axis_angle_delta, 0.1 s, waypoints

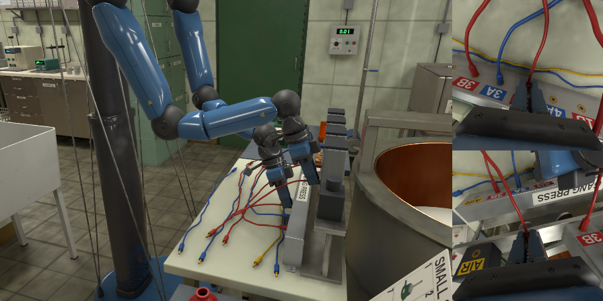R 613 -117 185, 38 9 -92, -2 100 9, 11. L 540 -49 54, 39 -16 -91, -2 98 -18, 11. Base. Camera 643 -946 584, -30 88 -37, 95 32 0

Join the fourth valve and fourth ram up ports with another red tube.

right position: 0.1 0.0 0.0; rotation: 0.29 -0.89 -0.35 1.1; gripper: 2.7
left position: 0.1 0.2 0.0; rotation: 0.09 -0.96 0.27 1.4; gripper: 2.7
base: 0.0 0.0 0.0
